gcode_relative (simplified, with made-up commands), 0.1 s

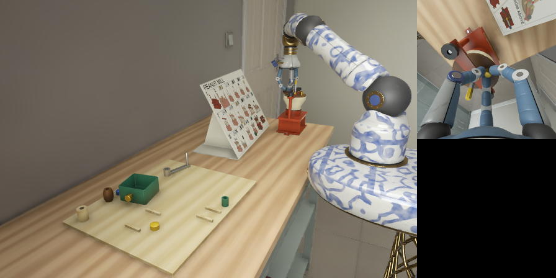R 443 -455 193, -2 1 -100, 50 -87 -2, 8, tips 0 -10 146, 13 7 144, -9 5 146. Base. Camera 76 927 475, 46 -81 -35, -87 -49 -2

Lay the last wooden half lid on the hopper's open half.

G91 G1 X-0.7 Y0.2 Z-2.2 A0.0 B0.0 C0.0 S0.4
